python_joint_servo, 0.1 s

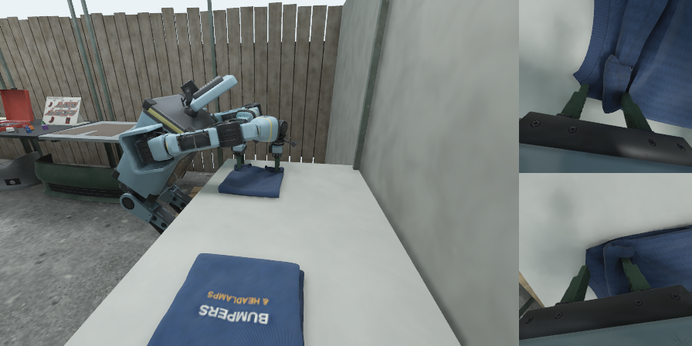R joints 138 -1 -101 64 -73 84 62, 580 47 37, 0 2 -100, 1 -100 -2, 55. L joints 139 21 -94 120 101 -87 98, 385 44 39, -1 3 -100, 0 -100 -3, 55. Torso joints 264. Base. Camera 679 -1075 481, -16 91 -39, 99 17 0
right.servo_j([2.404, -0.016, -1.769, 1.110, -1.283, 1.467, 1.079])
right.gripper.move(0.055)
left.servo_j([2.418, 0.373, -1.636, 2.102, 1.770, -1.511, 1.714])
left.gripper.move(0.055)
torso.move(0.264)
base.move(0.000, 0.000, 0.000)

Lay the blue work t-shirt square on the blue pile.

right.servo_j([2.396, -0.030, -1.757, 1.090, -1.279, 1.452, 1.075])
left.servo_j([2.425, 0.388, -1.643, 2.111, 1.778, -1.533, 1.707])
